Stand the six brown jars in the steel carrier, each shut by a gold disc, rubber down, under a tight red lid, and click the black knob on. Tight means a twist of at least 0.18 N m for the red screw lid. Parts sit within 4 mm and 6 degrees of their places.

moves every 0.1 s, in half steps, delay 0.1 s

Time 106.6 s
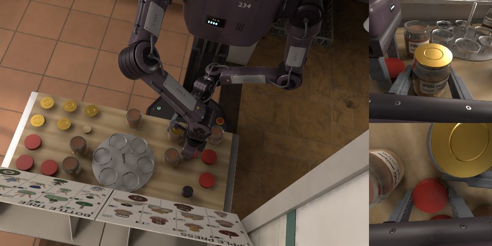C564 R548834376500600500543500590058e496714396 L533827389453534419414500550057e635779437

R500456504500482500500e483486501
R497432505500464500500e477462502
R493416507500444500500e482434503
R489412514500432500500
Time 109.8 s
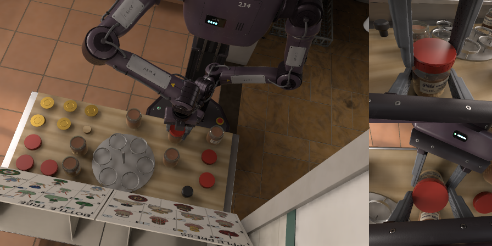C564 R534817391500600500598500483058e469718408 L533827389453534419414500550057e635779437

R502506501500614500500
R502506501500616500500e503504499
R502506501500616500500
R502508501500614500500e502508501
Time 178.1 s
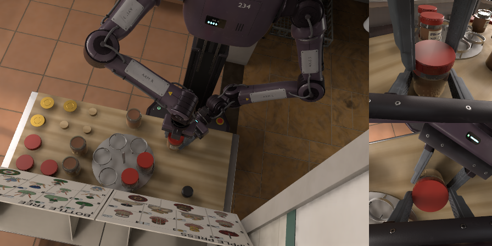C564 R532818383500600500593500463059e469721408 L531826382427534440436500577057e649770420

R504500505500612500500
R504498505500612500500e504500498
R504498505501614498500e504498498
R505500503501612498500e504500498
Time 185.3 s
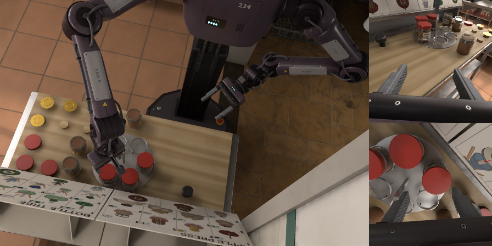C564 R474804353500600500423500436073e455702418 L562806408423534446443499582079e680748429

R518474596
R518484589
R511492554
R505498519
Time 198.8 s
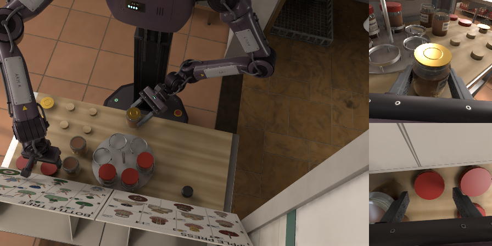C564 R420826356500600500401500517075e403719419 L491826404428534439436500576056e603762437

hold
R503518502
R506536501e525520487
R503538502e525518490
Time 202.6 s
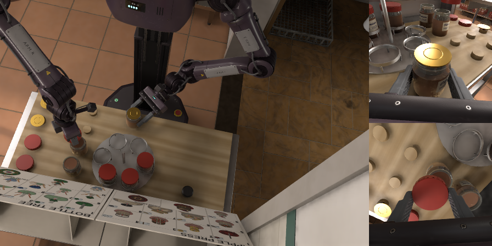C564 R442808378500600500557500418059e399697422 L491826404428534439436500576056e603762437

R554488531500394500500e530476481
R554492531501396498500e530480481
R554492531501396498500e524494484
R554494531500394500500e528496482
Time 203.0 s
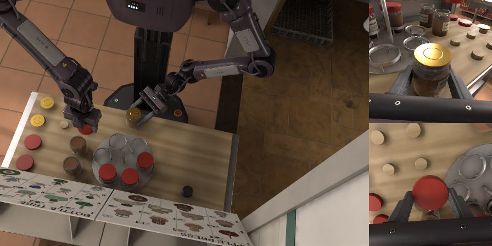C564 R453805384500600500599500484059e404692419 L491826404428534439435500576056e603762437

R555496529500394500500e540486478
R558498529500394500500e548482476
R556498530500394500500e551482478
R556500530501394498500e555480480
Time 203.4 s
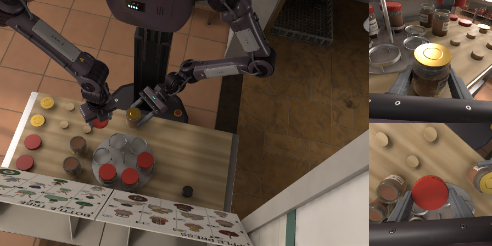C564 R466805391500600500580500560059e412690415 L491826404428534439436500576056e603762437

R556502528499394497500
R555504529498394499500
R555506529500394500500
R554508527500394500500
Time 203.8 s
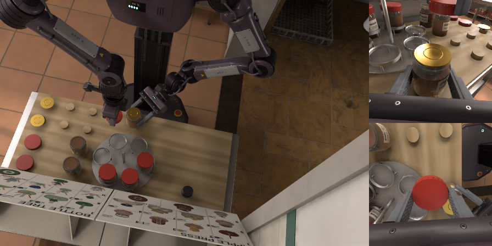C564 R478806397500600500511500599059e424686411 L491826404428534439436500576056e603762437

R553510528501394498500e572486490
R552514530501394498500
R546516528500402500500
R528512520498440499500
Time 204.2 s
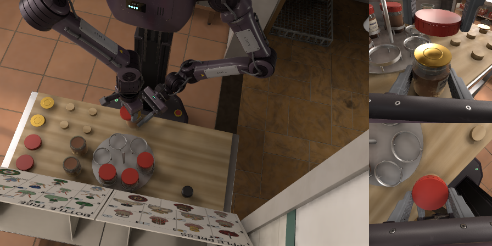C564 R490808403500600501436500576059e440683409 L492826404428534439436500576056e603762437

R507504507498480499500
hold
R496498502
R498498503500500500500
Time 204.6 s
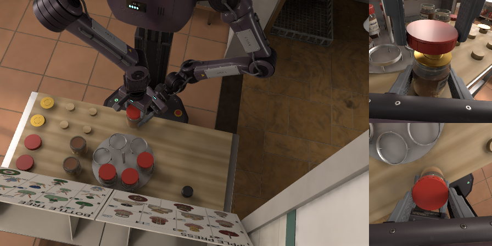C564 R494810405500600500417500556059e445682408 L492826404428534439436500576056e603762437

hold
R500506504
R497522508
R496530510e493536489
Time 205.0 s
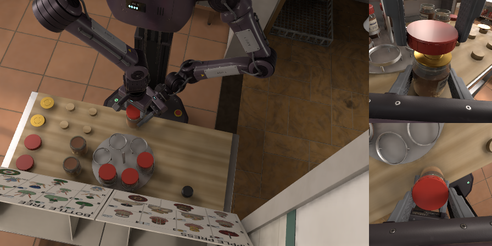C564 R494810405500600500417500556059e446683408 L492826404428534439436500576056e603762437

R497528505e490538489
R497522501500526500500e485540491
R499510502500570500500e478536493
R500506500500602500500e468540494
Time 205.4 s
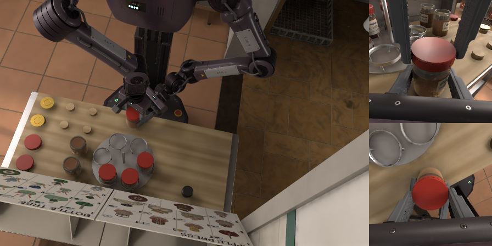C564 R493816406500600500422500562059e444690406 L492826404428534439436500576056e603762437

R500506500500612500500
R500506500500614500500
R498506499500616500500
R498506499500614500500
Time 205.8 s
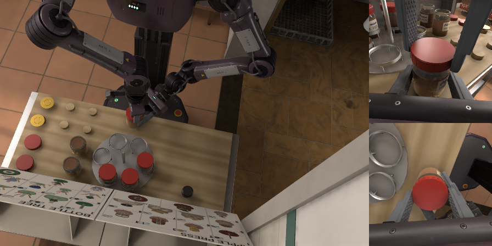C564 R494816405500600500490500600059e437698405 L492826404428534439436500576056e603762437

R497506501498614499500
R497506501498614499500e477536502
R497506501500616500500
R496506502500614500500
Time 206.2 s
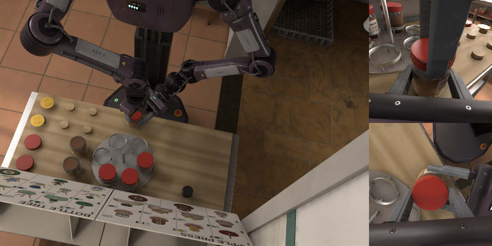C564 R493816404500600500569500572059e432707406 L492826404428534439436500576056e603762437

R496506502500614500500
R496506502500616500500
R495506504500614500500e490524505
R495506504500614500500
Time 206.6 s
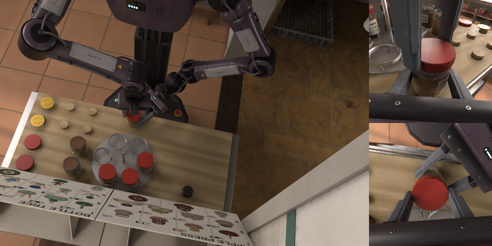C564 R493816404500600500600500494059e427715407 L492826404428534439436500576056e603762437

R497506505500614500500
R497506505500616500500e488532509
R497506505500616500500e495516504
R499506506500614500500e503500499
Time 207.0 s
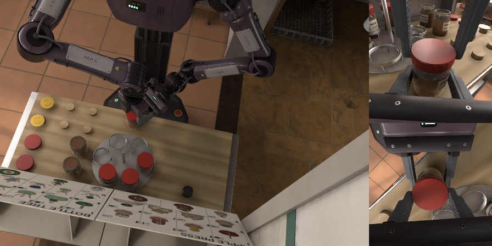C564 R492817404500600500561500421059e424720409 L492826404428534439436500576056e603762437

R499506506500614500500e502506501
R500506507500614500500e503502499
R500506507500614500500e503502499
R501506506500614500500e506502499
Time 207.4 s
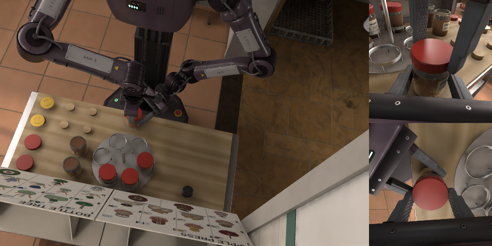C564 R492817405500600500480500402059e424720409 L492826404428534439435500576056e603762437

R501506506500614500500e502508501
R501506506500590500500
R501506503500544500500
hold
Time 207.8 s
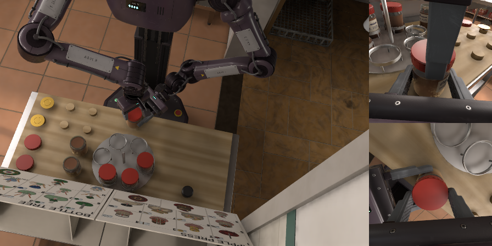C564 R492817406500600500417500444059e424721409 L492826404428534439435500576056e603762437

hold
R499506502500500500514
R499506502500500500509
hold
hold
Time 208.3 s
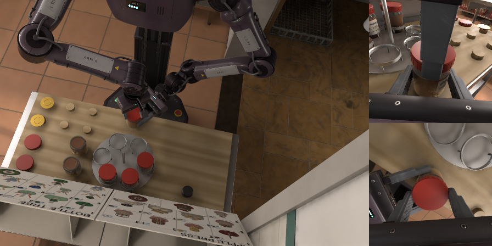C564 R492817406500600500414500449059e424722409 L492826404428534439435500576056e603762437

hold
hold
R500496504500492500500
R500496504500454500500
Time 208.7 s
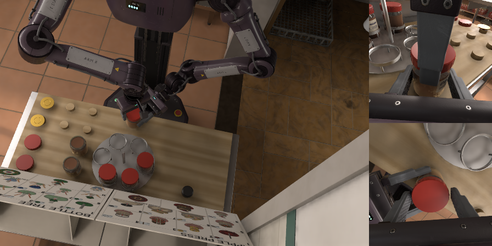C564 R492818406500600500415500448068e424722409 L491826404428534440436500576056e603762437

R499498502500410500500e508468491
R500498500500390500500
R500498500500388500500
R499498502500388500500e514466492
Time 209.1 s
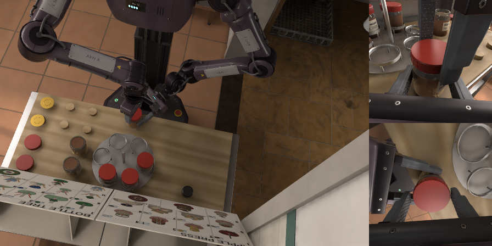C564 R492818406499600500465500406068e426717408 L491826404428534439436500576056e603762437

R498498503500388500500
R499498502500386500500
R501498503501386498500e519464493
R501498503499388497500
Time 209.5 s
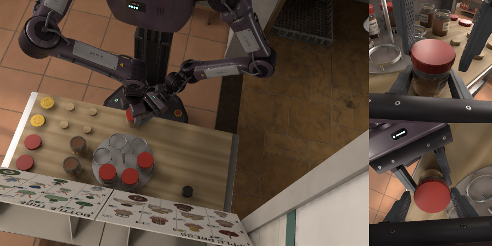C564 R493817406499600500548500412068e430710406 L491826404428534439436500576056e603762437

R499498502498388499500
R499498502500388500500e525462497
R499498502500388500500
R499498502500386500500
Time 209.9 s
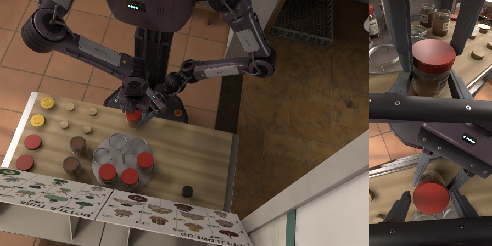C564 R493817406500600500598500478068e435702405 L491826404428534439436500576056e603762437

R499498502500386500500e516476501
R499498502500388500500
R499498502500388500500
R499498502500388500500
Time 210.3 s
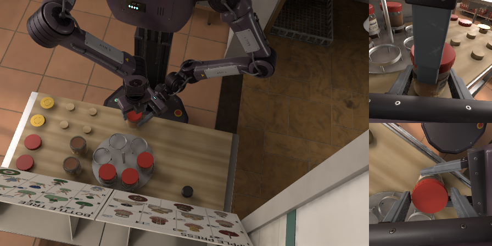C564 R493817405500600500580500560068e440695405 L492826404428534439436500576056e603762437

R499498502501388498500e511486502
R499498502501386498500e502492501
R497498501500388500500e500498500
R499498502498388499500e500502500
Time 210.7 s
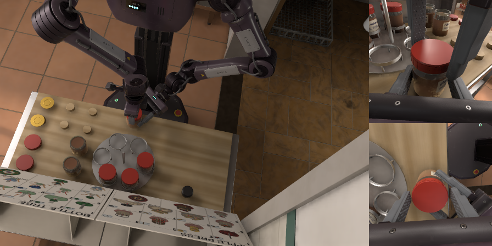C564 R493817405500600500507500600068e443691406 L492826404428534439436500576056e603762437

R501498503500388500500e500500500
R499498502500386500500e504498500
R499498502500394500500
R499500502500434500500
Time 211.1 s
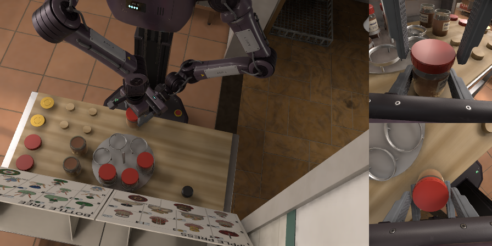C564 R493817405500600500430500571068e444691406 L492826404428534439435500576056e603762437

R499500502500478500500
hold
hold
R498498503
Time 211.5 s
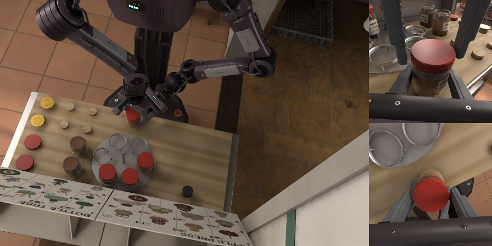C564 R493817405500600500417500556068e446689407 L492826404428534439436500576056e603762437

hold
R499498502500500500477
hold
hold
R498500503
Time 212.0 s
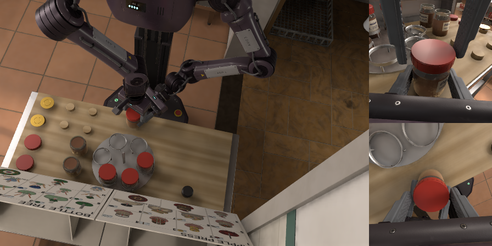C564 R493817405500600500417500556068e446689407 L492826404428534439436500576056e603762437

hold
hold
hold
hold
hold
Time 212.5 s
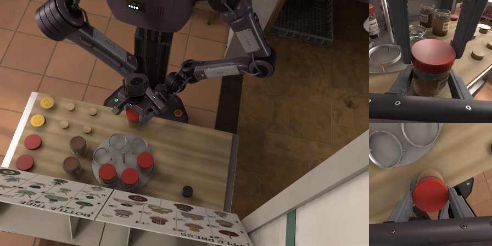C564 R493817405499600500417499556059e446689407 L492826404428534439435500576056e603762437

hold
R499498502500526500500
R501498503498570499500
R499500502498602499500
R499500502498612499500
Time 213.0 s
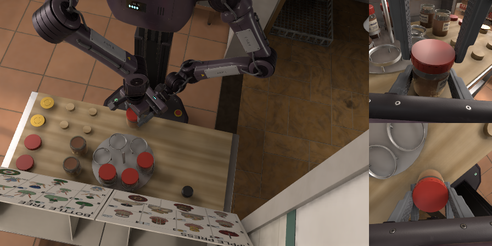C564 R493817405499600500442500581059e444691406 L492826404428534439436500576056e603762437

R499500502498614499500
R499500502500614500500
R501500503500612500500
R501500503498612499500
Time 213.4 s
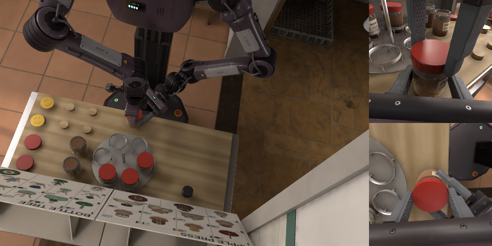C564 R493817405500600501524499597059e436700405 L492826404428534439435500576056e603762437

R501500503498612499500
R498500503500612500500e479532503
R498500503500614500500
R499500502499614502500
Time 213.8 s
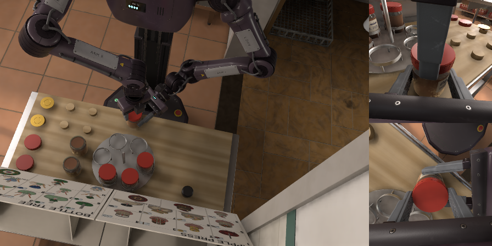C564 R493817405500600501589499546059e430708406 L492826404428534439436500576056e603762437

R501500503499612502500
R501500503500612500500
R501500503500612500500e489530507
R498500503500614500500
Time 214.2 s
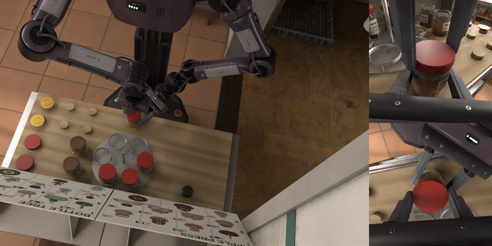C564 R493817405500600500593500463059e427716407 L492826404428534439435500576056e603762437

R500500504500614500500e494522506
R501500503500614500500e502508501
R501500503500612500500e503502499
R501500503500612500500e504496498
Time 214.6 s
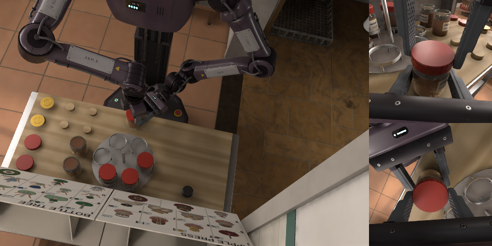C564 R493817405500600500532500405059e425720409 L492826404428534439435500576056e603762437

R501500503500612500500e503500499
R501500503500612500500e503500499
R501500503500614500500e500502500
R499500502500616500500e501496498
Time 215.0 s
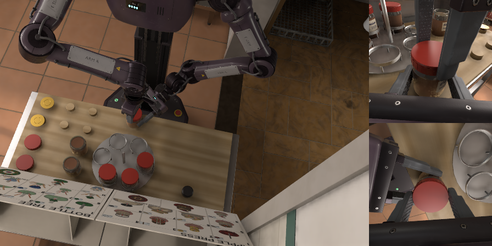C564 R493817405500600500452500412059e425720408 L491826404427534441437500578057e603762437

R499500502500594500500
R498500503500548500500
R498500503
hold
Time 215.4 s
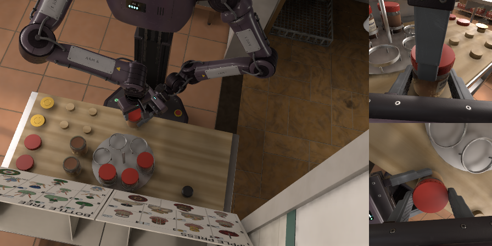C564 R493817405500600500415500447058e425721408 L491826404427534441437500578057e604762437

hold
L500498500499496502522
hold
hold
hold
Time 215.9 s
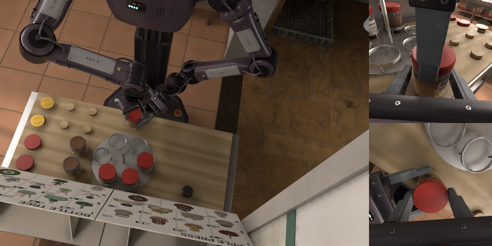C564 R493817405500600500414500449058e426721408 L492826404427534441437500577070e604762436

hold
hold
R499488502 L510494511
R499466502e500472496 L526484526
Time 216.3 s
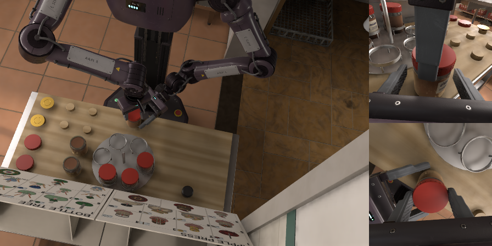C564 R493817405500600500414500449058e425721409 L492826404428534440436500577079e603762437

R492450490500496500500e497444493 L535474538
R475450468500488500500e484442499 L533468542
R460462447500482500500e470454507 L515464544
R448476432500478500500e468470510 L487456544
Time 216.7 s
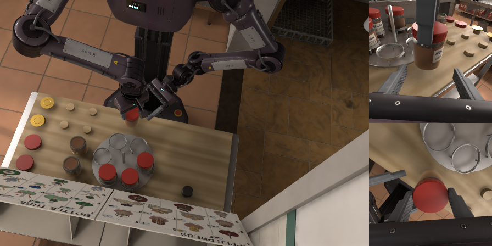C564 R490808400500600500417500444058e423712408 L499820412428534440436500577079e609758440

R444486427500476500500e473476509 L469452539
R444490427498478499500e478478510 L460452538
R447494427497478501500e487482506 L456456536
R447500430499476502500e496490502 L456462536
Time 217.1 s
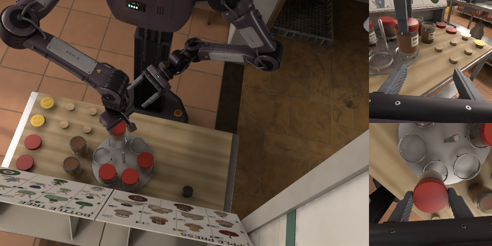C564 R478806384500600500428500430058e417706410 L492810420428534440436500577079e608759442

R449502431500476500500e497490501 L468470529
R450504433498480499500 L484484514500500500500
R464506452498484499500
R482502479499492502500
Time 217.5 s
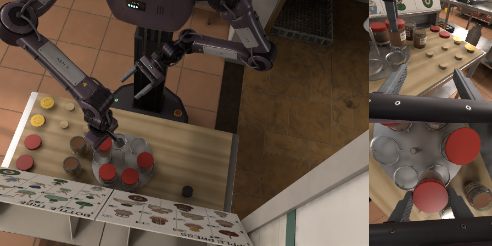C564 R467807368500600500441500420058e416704411 L486805425428534440436500577079e604763445

L501500503
R502496504
hold
hold
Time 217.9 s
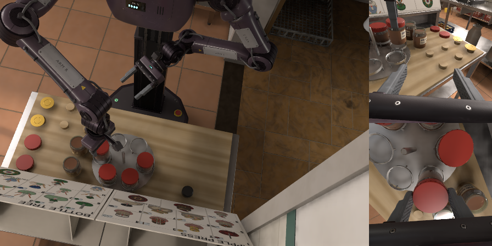C564 R466807367500600500442499418058e417704410 L486806425428534440436500577079e604763445

hold
R499500502 L497500501
hold
hold
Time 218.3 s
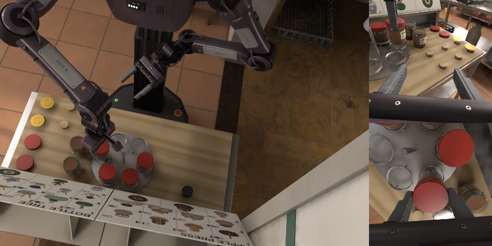C564 R466808367500600500442500418058e417704410 L486806424428534440436500577079e604763444

hold
R500504500
R500512496
R499516497
R500516500
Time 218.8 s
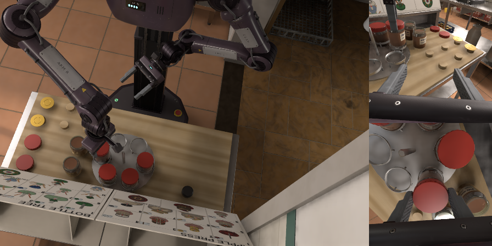C564 R466810366500600500442500418058e418705410 L486806424428534440436500577079e604763444

R501520503
R500524504
R498520503
R499514502
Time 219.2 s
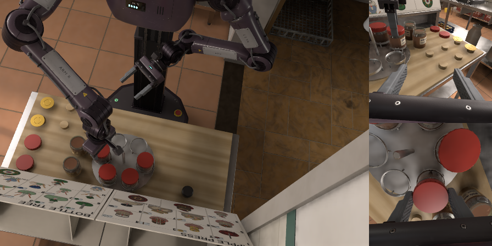C564 R466815366500600500442500418058e419708410 L486806424428534440436500577079e604763444

R499506502
hold
R501500503500500500500
hold
R501502503500500500515
hold
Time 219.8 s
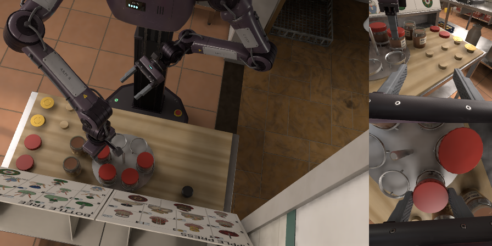C564 R466816366500600500442500418058e419709409 L486806424428534440436500577079e604763444

hold
hold
hold
R499500502
R498494503
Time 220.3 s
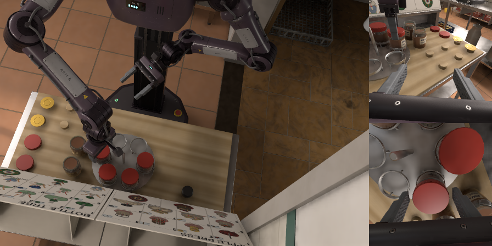C564 R466817366500600500442500418073e419710409 L486806424428534440436500577079e604763444

R498472503
R494452506500496500500
R466456521500478500500e462462516
R436474538500460500500e444462529
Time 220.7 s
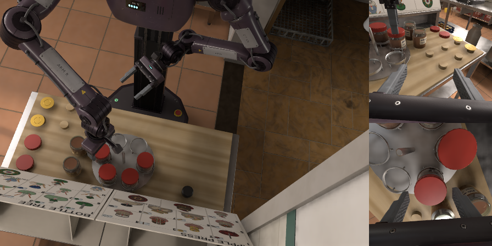C564 R465810367500600500445500416073e418707410 L486806424428534440436500577079e604763444

R420492549501450498500e436468538
R416504552501446498500e436478543
R416512552500446500500
R417516550500446500500e443500547
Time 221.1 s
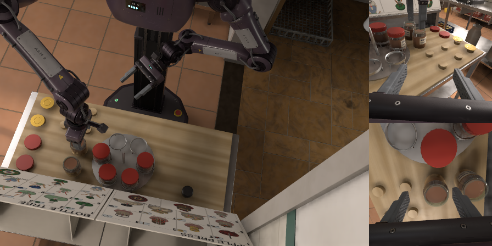C564 R448809377500600500480500402073e404700418 L486806425428534440436500577079e604764444

R420518549500446500500e437512555
R420520549500446500500e439526561
R420524549500446500500e443538566
R420526549500446500500e444540571
